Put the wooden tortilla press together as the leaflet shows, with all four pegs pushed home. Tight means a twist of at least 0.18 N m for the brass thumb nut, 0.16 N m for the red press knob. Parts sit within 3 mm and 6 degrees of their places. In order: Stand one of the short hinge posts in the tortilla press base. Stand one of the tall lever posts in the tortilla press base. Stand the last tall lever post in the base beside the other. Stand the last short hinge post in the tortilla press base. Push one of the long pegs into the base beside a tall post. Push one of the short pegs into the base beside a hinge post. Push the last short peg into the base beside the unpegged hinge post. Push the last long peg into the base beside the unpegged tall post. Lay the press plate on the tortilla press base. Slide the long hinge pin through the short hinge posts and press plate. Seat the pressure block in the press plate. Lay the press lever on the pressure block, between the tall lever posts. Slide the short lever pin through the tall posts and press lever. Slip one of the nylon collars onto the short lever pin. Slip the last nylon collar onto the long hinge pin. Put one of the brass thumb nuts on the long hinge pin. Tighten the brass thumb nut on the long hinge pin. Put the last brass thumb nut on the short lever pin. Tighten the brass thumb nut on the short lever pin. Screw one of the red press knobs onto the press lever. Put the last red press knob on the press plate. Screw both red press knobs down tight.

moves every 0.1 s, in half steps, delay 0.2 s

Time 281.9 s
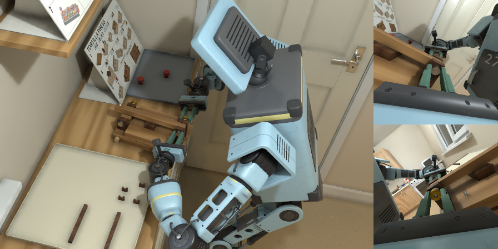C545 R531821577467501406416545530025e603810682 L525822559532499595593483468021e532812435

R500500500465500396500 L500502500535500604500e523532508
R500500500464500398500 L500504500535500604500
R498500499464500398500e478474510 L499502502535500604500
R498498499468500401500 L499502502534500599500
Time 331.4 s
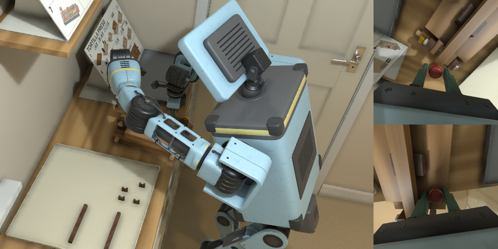C545 R518826584499600500499500600039e560783649 L467816589501600500522500402039e490757515

R500500500501392498500 L500500500500392500500
R500500500502392501500 L500500500502392501500
R501500498502390501500 L500500500502390501500
R500500500501390498500 L498500499500390500500e506486502
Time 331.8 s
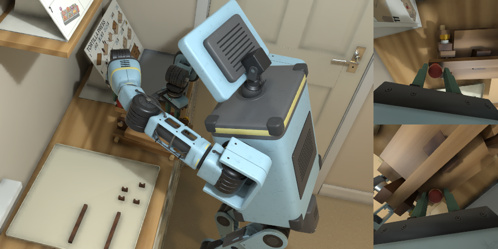C545 R518826584499600500425500566039e560781649 L467816589501600500587500451039e491756515

R500500500501392498500 L500500500501392498500
R500500500500392500500 L500498500501392498500
R500500500502390501500 L500500500500390500500
R500500500502390499500 L500500500500390500500
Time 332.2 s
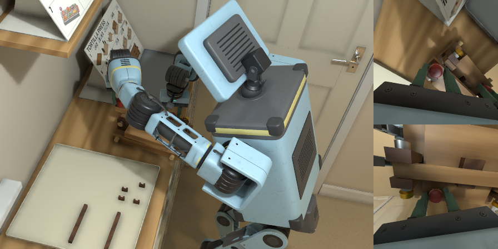C545 R518826584499600500401499489039e560779649 L467816588501600501595499532039e491753515

R500500500501392498500 L502500501500392500500
R500500500501392498500 L500500500500392500500
R500500500502390501500e499488502 L500500500500390500500
R500500500502390501500 L500500500500390500500
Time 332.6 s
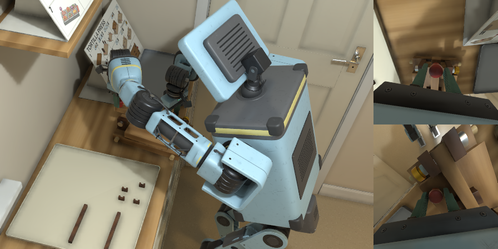C545 R518826584500600500442499419039e560779649 L467816588500600501539499592039e492752515

R500500500502390499500 L500500500500392500500e509484505
R500500500501396498500 L500498500501396498500
R500500500500414500500 L500498500501414498500
R500500500500442500490 L500502500500442500490
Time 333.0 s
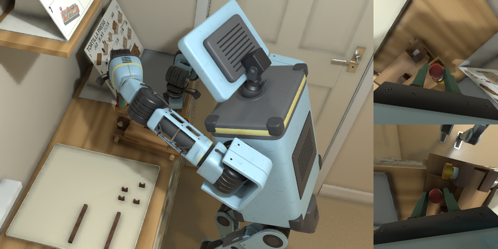C545 R518826584499600500521500402039e559777649 L467816589500600500459500591039e493749516

R500500500500490500500 L500500500500490500500
R500500500500538500500 L500500500500538500500
R500500500500576500500 L501500498500576500500
R500500500500600500500 L501500498500600500500
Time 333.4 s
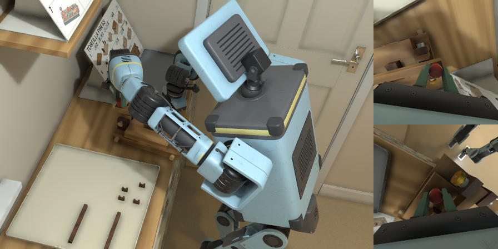C545 R518826584499600499546500411031e560776649 L467816589501600501436500577031e494748517

R500500500499608502500e500500500 L500500500499608502497
R500500500498608501500 L500500500499608502500
R500500500498610501500 L500500500500610500500
R500500500498610499497 L500500500498610499500
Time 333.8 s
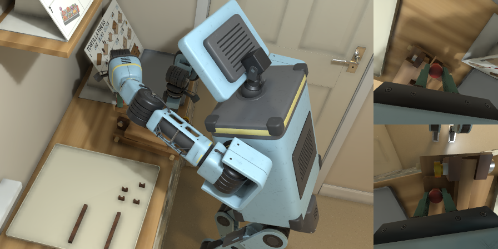C545 R518826584499600500474500403031e559777649 L467816589500600501505499600031e492750516

R500500500498608499500 L500500500500608500500
R499500502499608502500e500502500 L502500501500608500500
R499500502499610502500 L501500498499610502500
R500500500498610501500 L502500501500610500500
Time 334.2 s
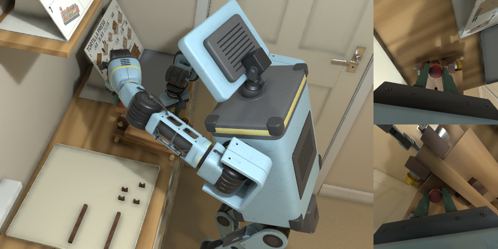C545 R518826584500600500411500455031e559779649 L467816589501600501577499563030e491753515

R500500500498610501500 L502500501500610500500e499500502
R500500500499610502500 L502500501500610500500
R500500500499610502500e500502500 L502500499500610500500
R500500500499610502500 L501502498500610500500
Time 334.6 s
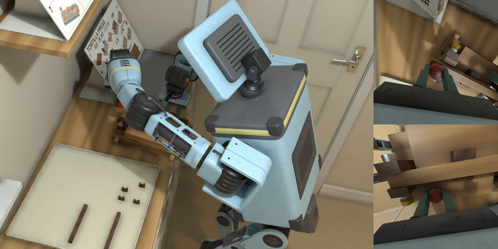C545 R518826584499600500407500536031e560780649 L467816589501600501599500484030e491754515

R500500500498608501500 L500502500499608502500
R500500500498608499500 L502500501499608502500
R500500500500610500500 L502500499498610499500
R500500500499610502500e500502500 L502500499498610499500
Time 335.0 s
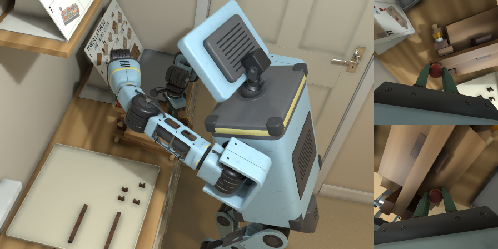C545 R518826584499600499464500593031e560782649 L466816589500600501555501416031e490756515

R500500500498610501500 L502500499500610500500
R500500500498610499500 L502500499500610500500
R500500500500610500500 L502502499498610499500
R500500500499604502500 L502502501498604499500
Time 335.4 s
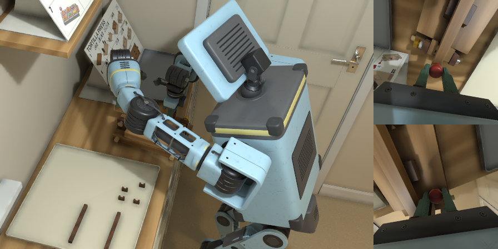C545 R518826584499600500546501589031e560783649 L466816589500600501474501403030e490757514

R500500500499586502500 L502500501498586499500
R500500500500562500500e502500501 L502500499500562500500
R501500498498532499500 L502500499500532500500
hold
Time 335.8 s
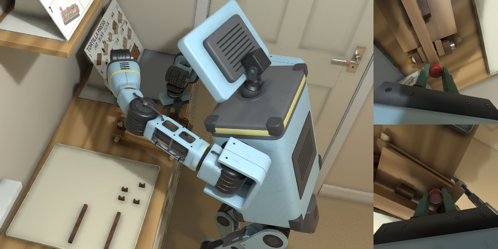C545 R518826584499600500591501542030e560785648 L466816589500600501420501439030e490759515

R500500500500502500500 L502500499498502499500
hold
hold
L500500500500500500500
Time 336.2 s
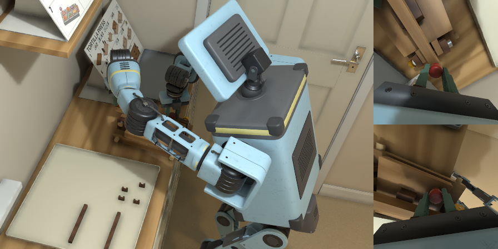C545 R518826584500600500596500528030e560785648 L466816589500600500412501452030e490759514

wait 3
R501500498500476500508 L501500498500476500508
R501500498500450500500 L502500499500448500500
R500500500500422500500 L502500499500422500500
R502500501502402501500 L502500501501402498500
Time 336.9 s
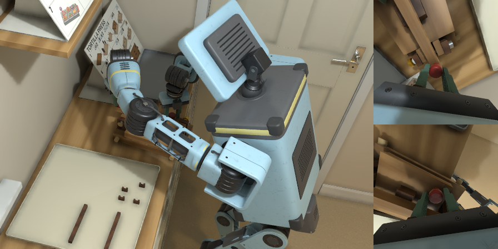C545 R518826584500600500591500540038e560785648 L466816588500600501419501441030e490759514

R502500501502394501500 L502500501501392498500
R500500500500390500500 L500500500500390500500
R500500500501390498500 L498498499500390500500
R500500500502392499500 L500500500500390500500
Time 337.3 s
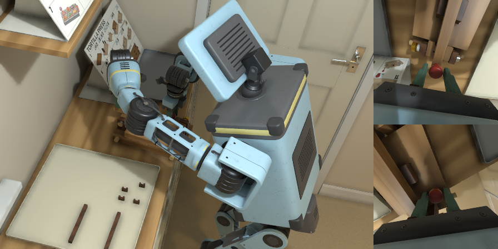C545 R518827584499600500540500592038e560784648 L467816589501600500480501402038e490759515

R500500500502392501500 L500500500500390500500
R500500500500390500500e501486502 L500500500500392500500e502488501
R500500500501390498500 L500500500500392500500
R500498500502390501500 L500500500500390500500
